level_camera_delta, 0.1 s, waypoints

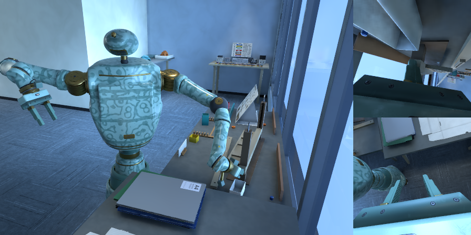R -528 363 924, 45 88 -15, -33 1 -94, 56. L 332 667 1023, 69 55 46, -56 1 83, 0. Base. Camera 744, 1 35 94, 100 -2 0

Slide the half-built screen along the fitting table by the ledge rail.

R501499503500500500500 L529501548502498498501 B500500500
